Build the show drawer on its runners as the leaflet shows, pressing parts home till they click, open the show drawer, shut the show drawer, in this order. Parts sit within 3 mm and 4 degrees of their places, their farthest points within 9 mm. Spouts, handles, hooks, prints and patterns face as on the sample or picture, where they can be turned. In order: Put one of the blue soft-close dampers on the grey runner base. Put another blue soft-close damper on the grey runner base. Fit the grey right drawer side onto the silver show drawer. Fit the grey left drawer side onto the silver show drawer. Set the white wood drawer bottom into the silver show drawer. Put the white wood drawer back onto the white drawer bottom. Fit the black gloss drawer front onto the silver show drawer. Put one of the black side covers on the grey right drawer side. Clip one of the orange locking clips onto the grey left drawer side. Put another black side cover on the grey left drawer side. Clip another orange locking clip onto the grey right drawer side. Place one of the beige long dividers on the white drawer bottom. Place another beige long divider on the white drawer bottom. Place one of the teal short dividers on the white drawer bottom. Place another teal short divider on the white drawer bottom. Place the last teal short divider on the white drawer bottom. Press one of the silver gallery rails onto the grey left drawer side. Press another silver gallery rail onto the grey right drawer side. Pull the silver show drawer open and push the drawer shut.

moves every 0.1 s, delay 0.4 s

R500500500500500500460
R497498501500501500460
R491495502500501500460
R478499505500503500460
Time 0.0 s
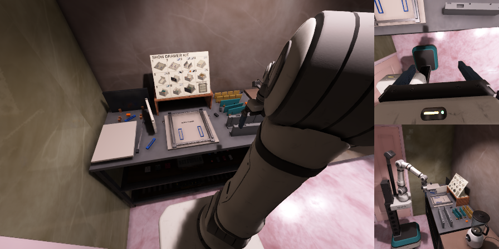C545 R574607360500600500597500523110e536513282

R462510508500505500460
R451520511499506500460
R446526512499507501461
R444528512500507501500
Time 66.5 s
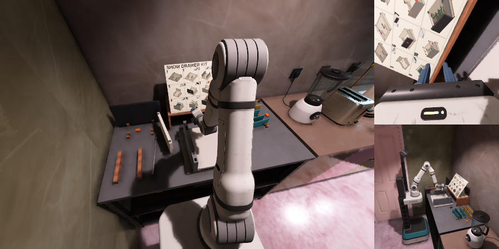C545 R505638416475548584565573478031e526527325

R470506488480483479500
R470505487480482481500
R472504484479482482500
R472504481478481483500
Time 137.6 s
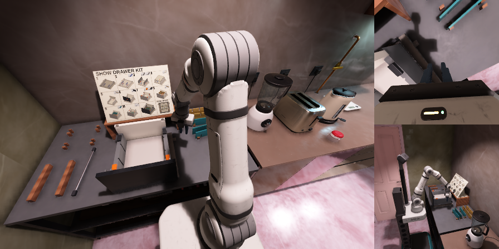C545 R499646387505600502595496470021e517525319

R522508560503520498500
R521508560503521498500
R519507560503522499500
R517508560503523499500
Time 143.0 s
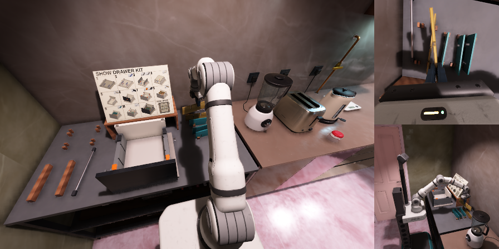C545 R516640434513599508550500413005e521541343

R457490456499502500500
R454492459499504500500
R452494461499505500500
R450495463499507500500
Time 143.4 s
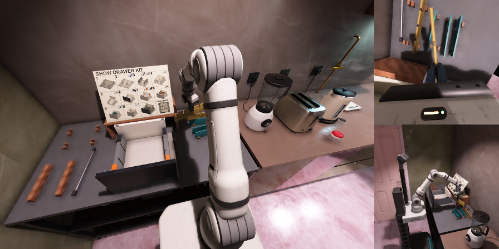C545 R503633412512599507556500417005e517529327

R449497465500509500500
R447498468500510500500
R446500470500510500500
R445502472500511500500
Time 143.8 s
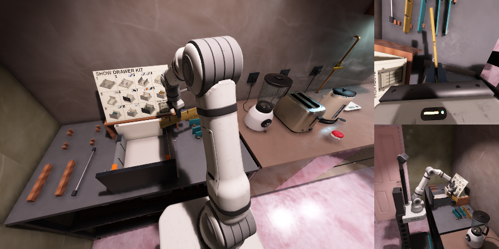C545 R483630395512599506551499414005e510525317

R445504474500512500500
R448509476501511500500
R455514479501508500500
R471516486501505500500
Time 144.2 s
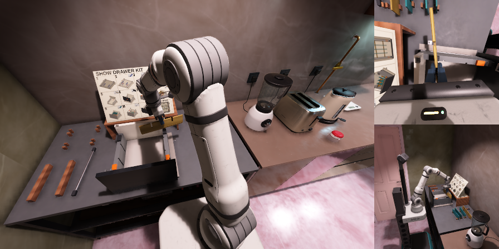C545 R461629381514599505538499408005e501526313

R487515493
R497509498
R500503500
hold
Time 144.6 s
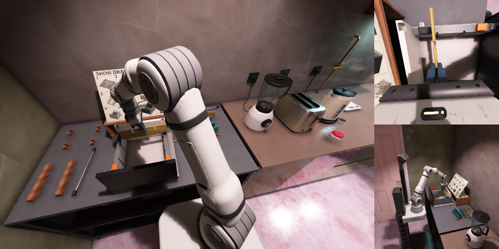C545 R441634370515599504525500403005e491530313

hold
hold
hold
R500503500501501500500
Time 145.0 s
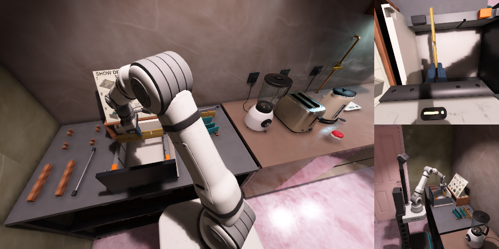C545 R439637369515599504524500403005e489531313

R499506501
R499511500
R500514500
R501510500
R500503500
hold
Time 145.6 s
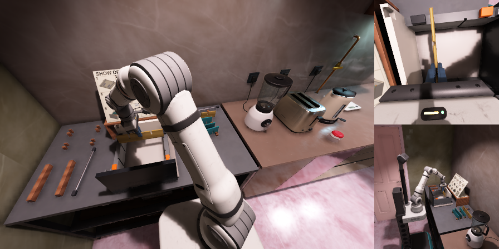C545 R438639370515599505523501403005e488532314

hold
R500507500
R500515500
R500523500
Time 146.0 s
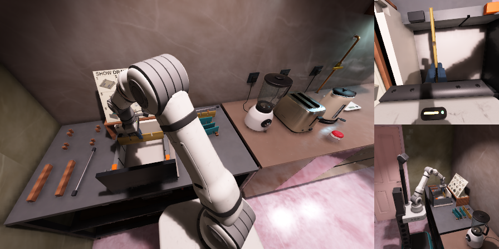C545 R439643370515599505523501403005e487533315

R500527500
R500526500
R500521500
R500515500
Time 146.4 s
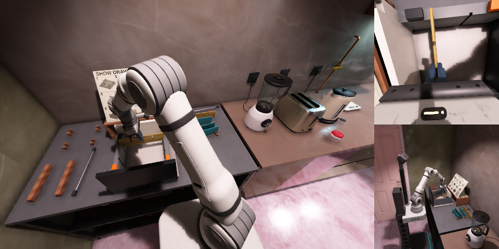C545 R439650370515599505523501403005e485535316

R501510500
hold
R500501500
hold
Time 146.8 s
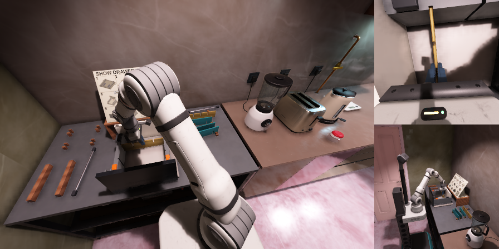C545 R439658370515599505523501403005e482538319

hold
R500500500
R500500500500500499510
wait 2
R500499500
R500497500
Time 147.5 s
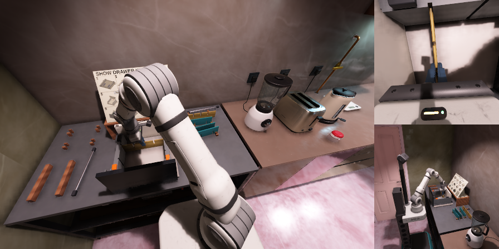C545 R439659370515599505523501403005e482539320

R500489500
R501479500
R506470500501499501500
R514466502501499502507
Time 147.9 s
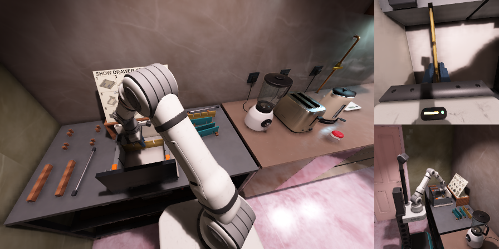C545 R439659370516599505523501403015e482539320

R532471508500499502500
R548479515500498502500
R555488523500498503500
R555494528500498503500
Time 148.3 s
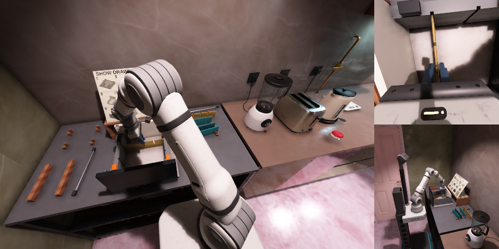C545 R440649370515599506524502403015e488533316

R554499532500499503500
R553501535500499503500
R552502537500499502500
R550504539500500502500
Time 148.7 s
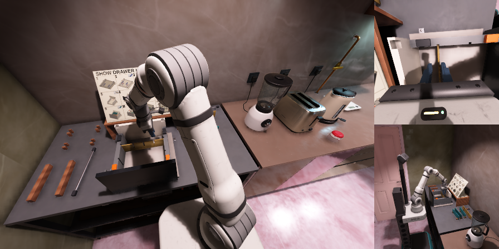C545 R460641378510599506526503403022e501527316

R548505541
R546506543500500501500
R544507545499500502500
R542509546499501502500
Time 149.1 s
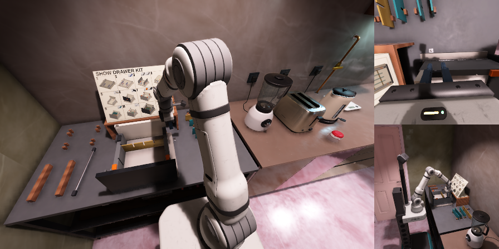C545 R482642393506600505527504404022e511528323

R541511548499501501500
R538512549500501501500
R535514550499501501500
R533516551499501501500
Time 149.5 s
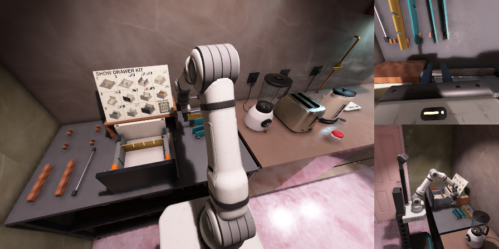C545 R502645412503600504526503404022e519535336

R528521549499502501500
R522525543
R513524528500501500500
R505518514
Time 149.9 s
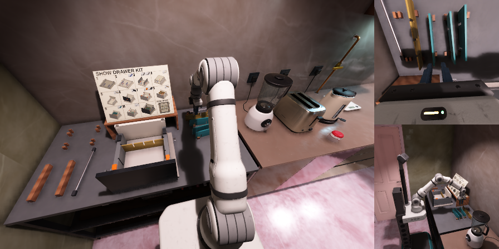C545 R518650434501600502525501403022e525550352

R500509504
R499503501
hold
hold
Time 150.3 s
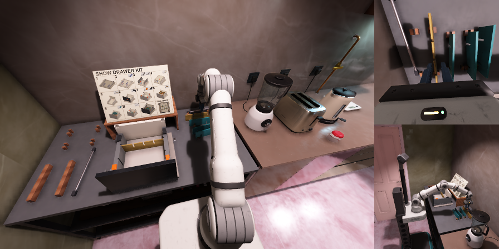C545 R526660448500600500523500403022e529566362

R499505499
R499511499
R499519499
R500521500500500501500
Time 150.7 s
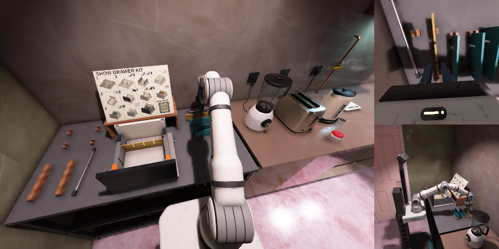C545 R526662450500600501523501403022e529566363

R500518500
R500512500
R500505500
hold
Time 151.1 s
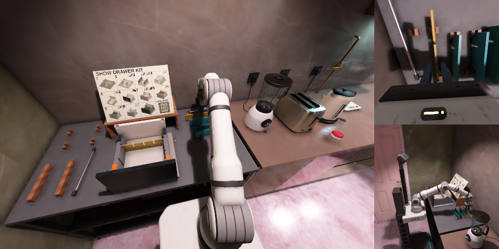C545 R525668449500600501523501403022e528569365

hold
R500500500500500500478
hold
hold
